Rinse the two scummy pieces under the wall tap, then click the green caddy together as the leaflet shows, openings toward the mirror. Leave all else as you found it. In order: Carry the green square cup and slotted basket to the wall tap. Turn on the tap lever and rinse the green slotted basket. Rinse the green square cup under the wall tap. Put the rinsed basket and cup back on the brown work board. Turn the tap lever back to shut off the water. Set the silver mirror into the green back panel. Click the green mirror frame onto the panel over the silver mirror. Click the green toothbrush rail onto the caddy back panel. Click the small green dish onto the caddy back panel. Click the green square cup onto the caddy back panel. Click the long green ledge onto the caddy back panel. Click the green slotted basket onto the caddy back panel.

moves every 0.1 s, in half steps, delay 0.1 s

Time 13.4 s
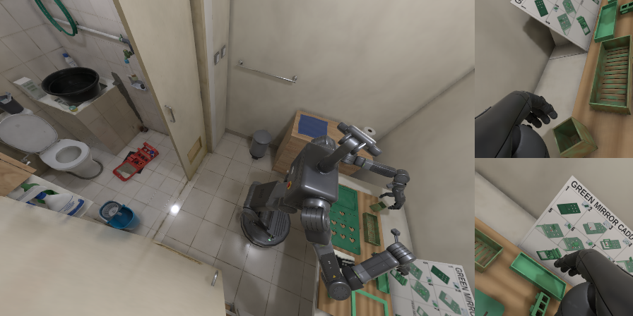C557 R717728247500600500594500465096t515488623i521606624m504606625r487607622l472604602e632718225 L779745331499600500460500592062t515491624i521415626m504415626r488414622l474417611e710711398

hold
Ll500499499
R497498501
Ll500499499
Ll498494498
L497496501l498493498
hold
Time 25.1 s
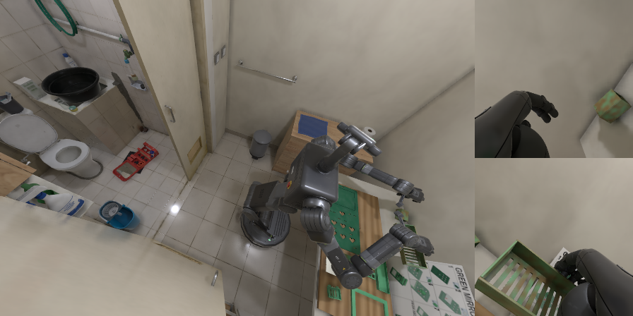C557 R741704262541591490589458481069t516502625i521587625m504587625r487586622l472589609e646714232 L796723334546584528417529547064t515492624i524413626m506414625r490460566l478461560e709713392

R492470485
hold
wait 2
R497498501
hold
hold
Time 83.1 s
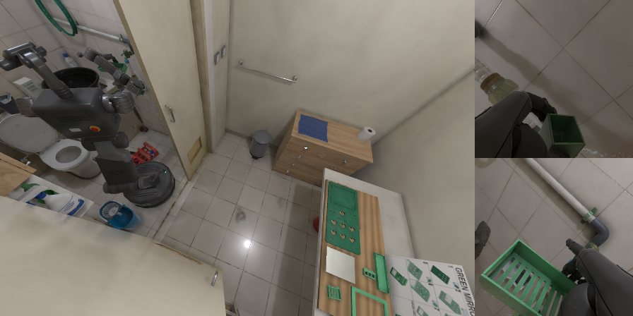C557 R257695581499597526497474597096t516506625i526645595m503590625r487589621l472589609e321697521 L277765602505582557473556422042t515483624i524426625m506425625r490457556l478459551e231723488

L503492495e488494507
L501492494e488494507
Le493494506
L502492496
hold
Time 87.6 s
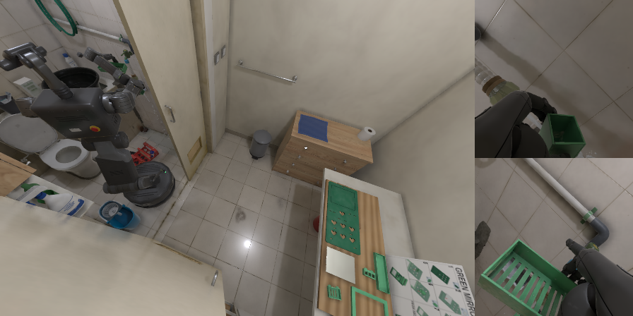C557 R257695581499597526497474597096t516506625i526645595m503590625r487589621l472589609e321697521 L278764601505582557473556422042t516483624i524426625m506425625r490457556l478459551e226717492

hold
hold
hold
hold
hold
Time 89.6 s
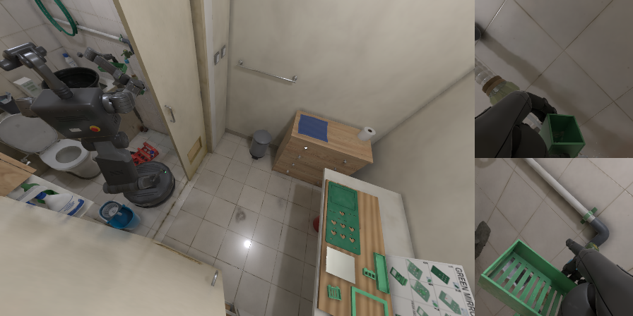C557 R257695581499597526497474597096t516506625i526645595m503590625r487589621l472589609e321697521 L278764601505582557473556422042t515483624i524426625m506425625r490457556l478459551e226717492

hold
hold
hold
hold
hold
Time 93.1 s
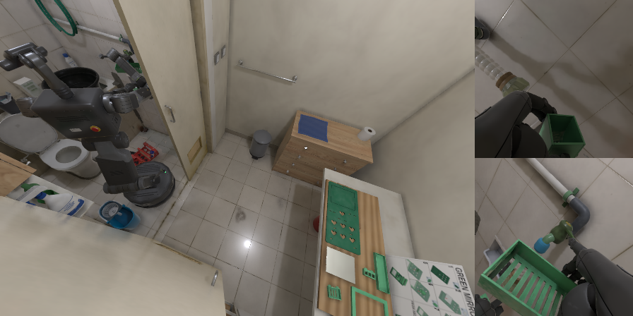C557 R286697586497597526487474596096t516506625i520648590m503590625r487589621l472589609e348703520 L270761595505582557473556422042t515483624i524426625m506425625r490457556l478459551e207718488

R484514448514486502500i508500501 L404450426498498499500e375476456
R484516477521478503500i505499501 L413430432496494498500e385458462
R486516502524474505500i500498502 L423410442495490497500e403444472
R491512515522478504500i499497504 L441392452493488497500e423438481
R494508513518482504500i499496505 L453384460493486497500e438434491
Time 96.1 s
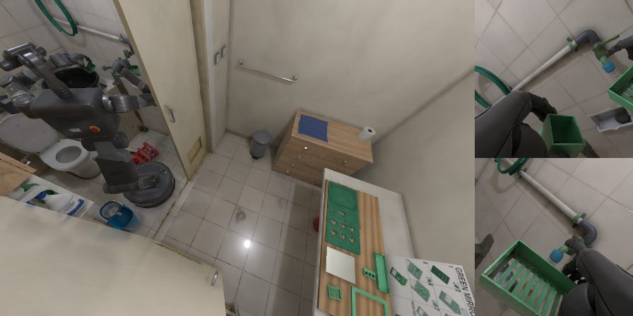C557 R281702582486589544470454584095t516506625i526643597m503590625r487589621l472589609e357712514 L228686562497589546502546411042t515483624i524427625m507425625r490457556l478459551e166677476

hold
hold
hold
hold
hold
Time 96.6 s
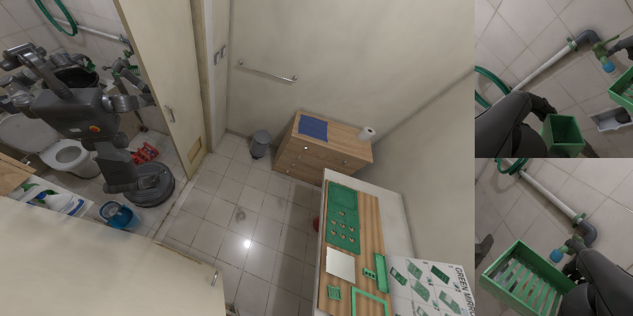C557 R281702582486589544470454584095t516506625i526643597m503590625r487589621l472589609e357712514 L228686562497589546502546411042t515483624i524427625m507425625r490457556l478459551e166677476

hold
hold
hold
hold
hold
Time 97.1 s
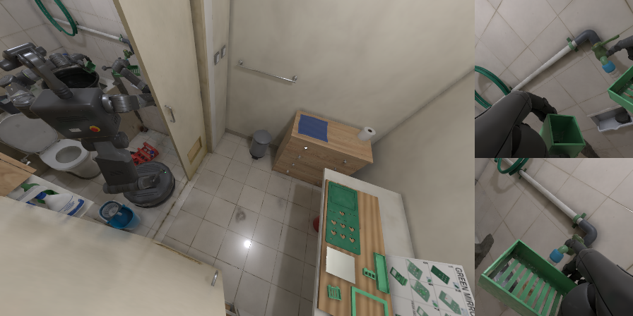C557 R281702582486589544470454584095t516506625i526643597m503590625r487589621l472589609e357712514 L228686562497589546502546411042t515483624i524427625m507425625r490457556l478459551e166677476

hold
Lt505462488
hold
hold
hold
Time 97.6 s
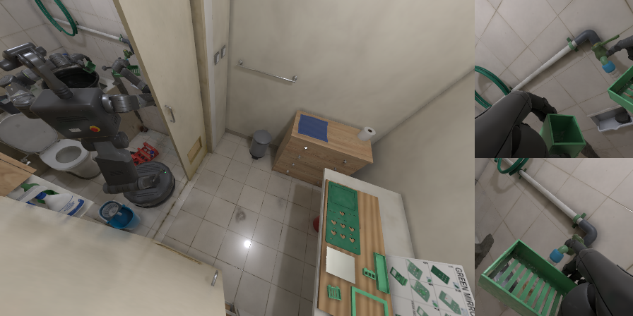C557 R281702582486589544470454584095t516506625i526643597m503590625r487589621l472589609e357712514 L228686562497589546502546411042t517483624i524427625m507426625r490457556l478459551e166677476

hold
hold
hold
hold
hold
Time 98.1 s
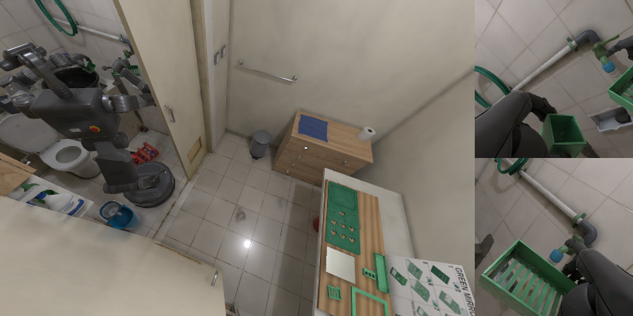C557 R281702582486589544470454584095t516506625i526643597m503590625r487589621l472589609e357712514 L228686562497589546502546411042t517483624i524427625m507426625r490457556l478459551e166677476

hold
Ri499497504
Ri498497504
Ri498495505 Lt502461488i498517496m499517494
Ri499492508
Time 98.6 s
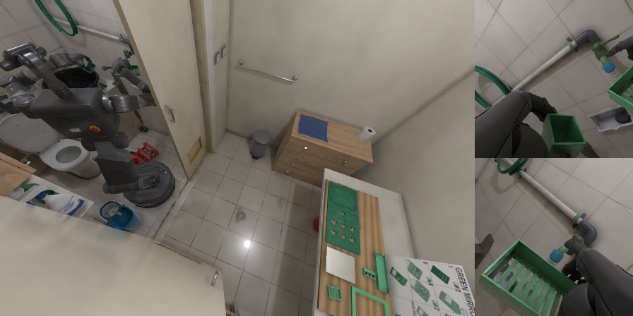C557 R281702582486589544470454584094t516506625i525640601m503590625r487589621l472589609e357712514 L228686562497589546502546411042t517483624i524427625m507426625r490457556l478459551e166677476

Ri499492508
Ri499491507
Ri499491507
Ri499491506
Ri499490506
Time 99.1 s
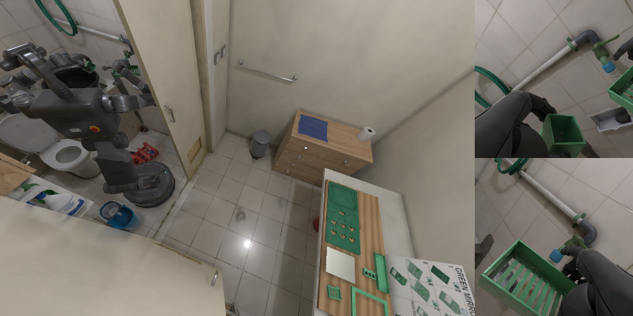C557 R281702582486589544470454584088t516506625i523627612m503590625r487589621l472589609e357712514 L228686562497589546502546411042t516483624i523426625m507426625r490457556l478459551e166677476

hold
hold
hold
hold
Le512534508
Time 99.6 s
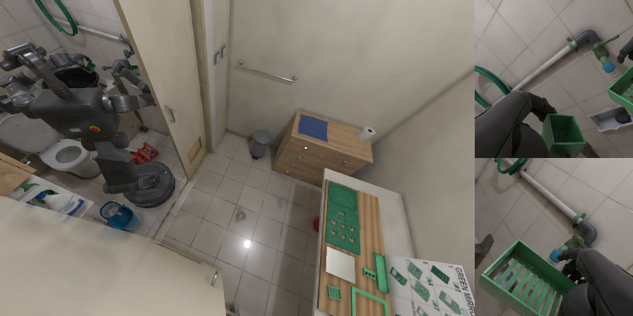C557 R281702582486589544470454584083t516505625i522618617m503589625r487588621l472589609e357712514 L228686562497589546502546411042t516483624i523426625m507426625r490457556l478459551e166677476

Le521564512
Lt501462488e534584518
Le541586517
Le547584518
Le554580517
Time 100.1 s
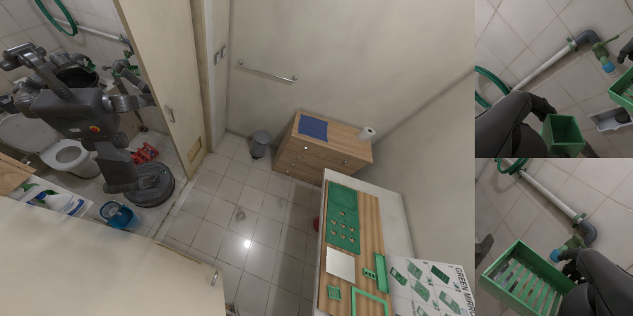C557 R281702582486589544470454584083t516505625i522618617m503589625r487588621l472589609e357712514 L228687562498589545502545411042t515483624i523427625m507425625r490457556l478459551e174695479

Le563582516
Le571576518
Le578570517
Le585566516
L501496498e591560514
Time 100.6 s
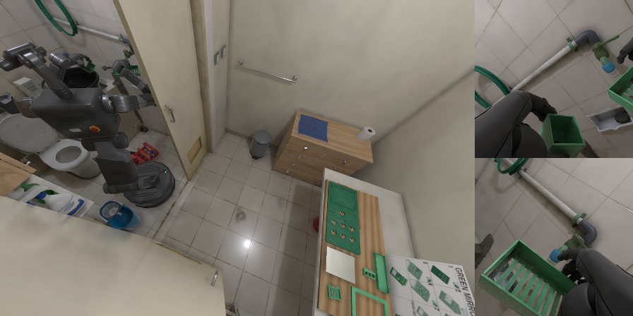C557 R281702582486589544470454584083t516505625i522618617m503589625r487588621l472589609e357712514 L228686562498589545502545411042t515483624i523427625m507425625r490457556l478459551e191713483

Le596552512
Le603546511
L501498498500498500500e604536509
Le579524506
hold
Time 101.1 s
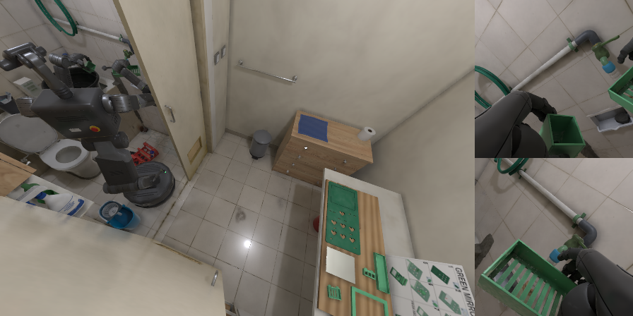C557 R281702582486589544470454584083t516505625i522618617m503589625r487588621l472589609e357712514 L228686562498589545502546411042t515483624i523427625m507425625r490457556l478459551e210722485

hold
hold
hold
hold
Re477522492 Lt504462488i499517496m499518494
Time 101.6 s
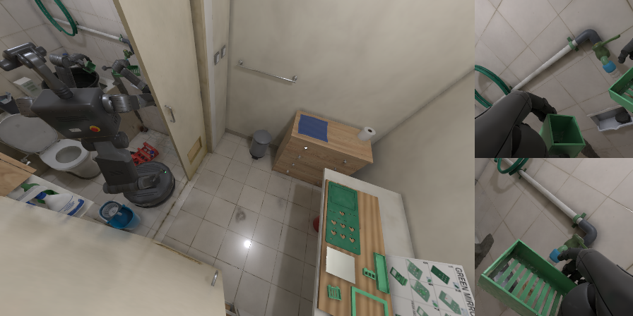C557 R281702582486589544470454584083t516505625i522618617m503589625r487588621l472589609e357712514 L228686562498589545503545411042t515483624i523427625m507425625r490457556l478459551e215723486

R501496498e453544482
Re434558476
Re427554472
Re421548470
Re418542468
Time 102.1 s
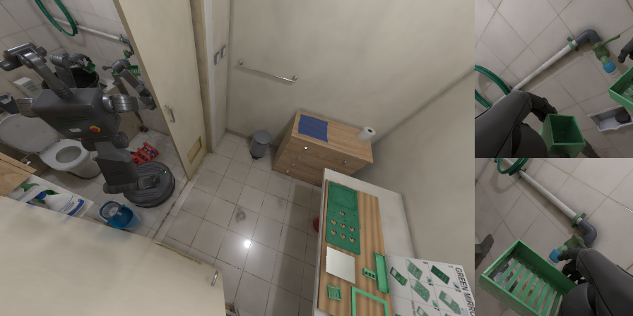C557 R281702582485589543470454584083t516505625i522618617m503589625r487588621l472589609e346722510 L228687562497589545503545411042t515483624i524427625m506425625r490457556l478459551e215723486

Re416536467
Re437524475
hold
hold
hold
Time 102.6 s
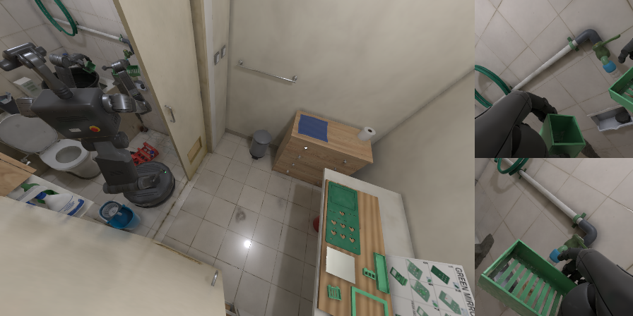C557 R281702582486589543470454584083t516505625i522618617m503589625r487588621l472589609e331729503 L228686562498589545503545411042t515483624i524427625m506425625r490457556l478459551e215723486

hold
B498498508
B495493523
B491488541
B489483555
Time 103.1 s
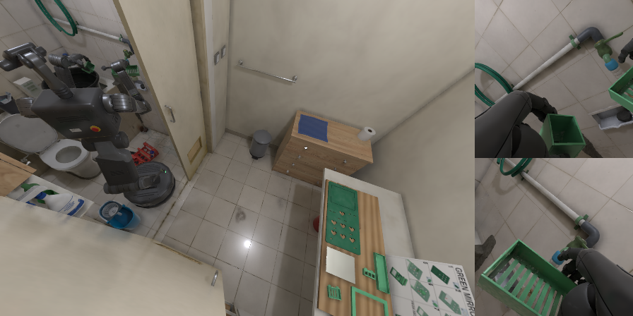C557 R276702581484589543467454582083t516505625i522618617m503589625r487588621l472589609e329729505 L224687559496589545507545411042t515483624i524427625m506425625r490457556l478459551e214723480

B486480565
B485478571
B485478570
B487480565
B489483556
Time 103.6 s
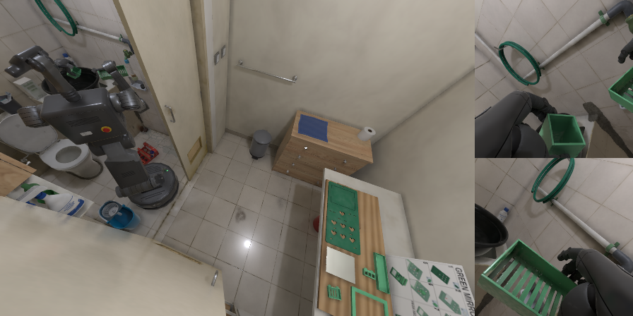C557 R256701571475589539450454573083t516505625i522618617m503589625r487588621l472589609e324729508 L210686538486589543525546415042t515483624i524427625m506425625r490457556l478459551e216723462

B492487542
B495492525
B496497510
R499498497 B491500508
B482499515
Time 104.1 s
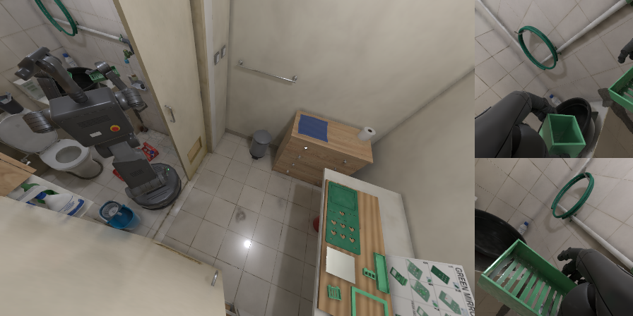C557 R245702564470589535441454566083t516505625i522618617m503589625r487588621l472589609e320729509 L203687526480589541536545419042t515483624i524427625m506425625r490457556l478459551e220723449

B470497526
B458496535
B449495542
B441493549
B436492554
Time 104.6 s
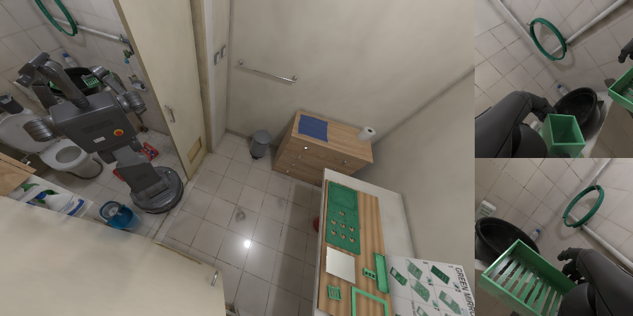C557 R242702541466589531433454559083t516505625i522618617m503589625r487588621l472589609e324729494 L205686497476589539545546423042t515483624i524427625m506425625r490457556l478459551e232723421

B433492558
B431491560
B432491558
B434492556
B439493552
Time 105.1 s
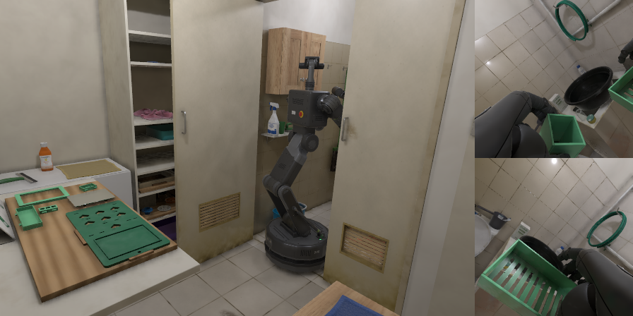C515 R771569839539589524574454549083t516505625i522618617m503589625r487588621l472589609e704596772 L739554886544589513414546477042t515483624i524427625m506425625r490457556l478459551e658591880

B445493547
B452494541
B462496532
B472498524
B484499514
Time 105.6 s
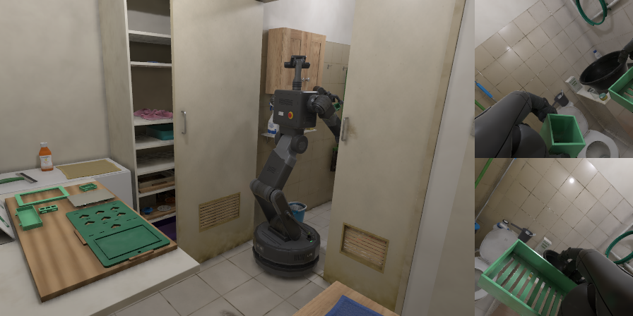C515 R742569846535589530566454559083t516505625i522618617m503589625r487588621l472589609e688596770 L704554887541589519419546464042t515483624i524427625m506425625r490457556l478459551e627591871

B494499505
B495499501
B489499501
B481499502
B473498503
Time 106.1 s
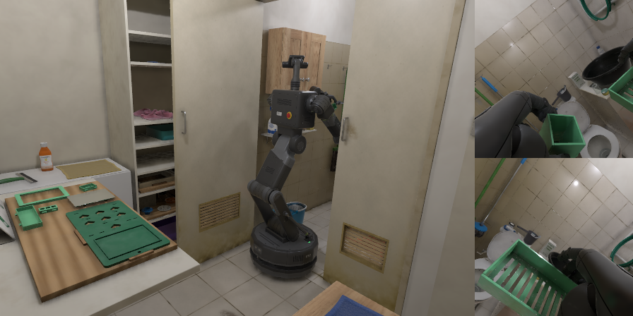C515 R739571846534589530566455560083t516505625i522618617m503589625r487588621l472589609e684596768 L700555887540589520419545462042t515483624i524427625m506425625r490457556l478459551e622591868

B466497505
B459496506
B454495506
B449495507
B445495508
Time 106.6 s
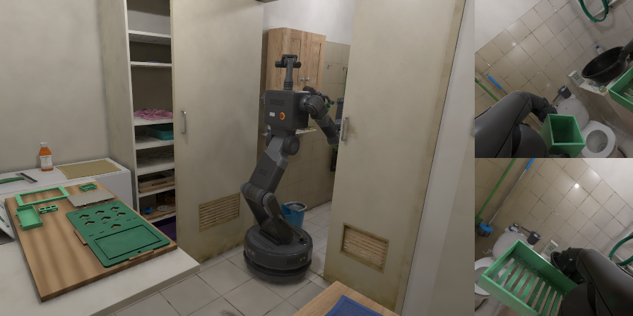C515 R721570835534589531564454561083t516505625i522618617m503589625r487588621l472589609e667596756 L681554875540589521420545461042t515483624i524427625m506425625r490457556l478459551e603591855

B440494508
B436494508
B432493509
B428493510
B425493510
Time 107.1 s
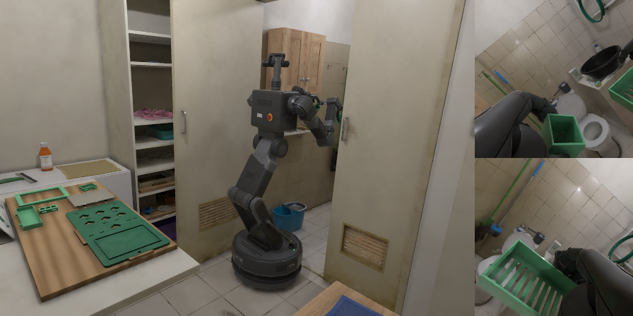C515 R694569818533589532562454563083t516505625i522618617m503589625r487588621l472589609e642596736 L653554856540589522421545459042t515483624i524427625m506425625r490457556l478459551e575591833

B425493510
B425492510
B425492510
B426493510
B426493510
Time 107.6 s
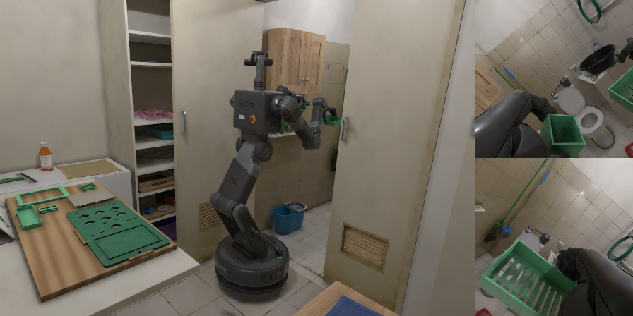C515 R663569796532589533560454566083t516505625i522618617m503589625r487588621l472589609e614596712 L620554833539589523423545456042t515483624i524427625m506425625r490457556l478459551e543591807

B428493510
B432493509
B436494508
B441494508
B445495507
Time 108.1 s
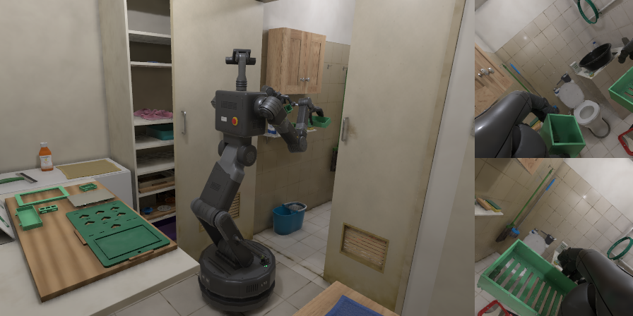C515 R634569774531589534558454567083t516505625i522618617m503589625r487588621l472589609e589596690 L590554810538589525424546453042t515483624i524427625m506425625r490457556l478459551e516591782

B449495507
B455496506
B462496506
B468497504
B474498503
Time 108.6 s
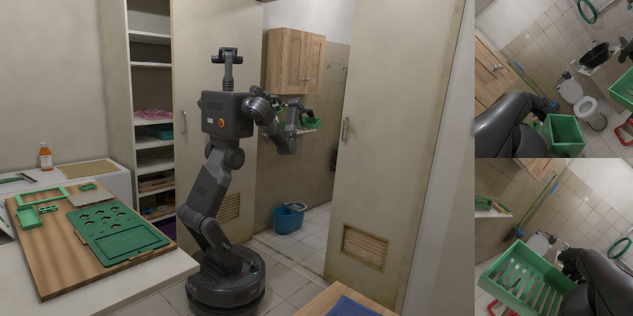C515 R617569761530589535556454569083t516505625i522618617m503589625r487588621l472589609e576596678 L572554795538589526425546452042t515483624i524427625m506425625r490457556l478459551e501591768

B482499502
B489499502
hold
B499499496
B500498489
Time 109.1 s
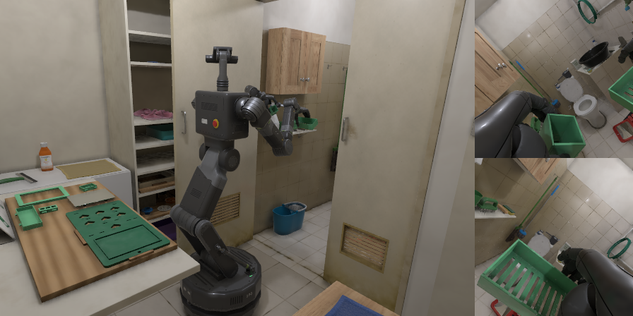C515 R611569755530589535556454569083t516505625i522618617m503589625r487588621l472589609e570596672 L566554790538589526426546451042t515483624i524427625m506425625r490457556l478459551e494591762

B499497482
B499496476
B498495468
B498494461
B497493455
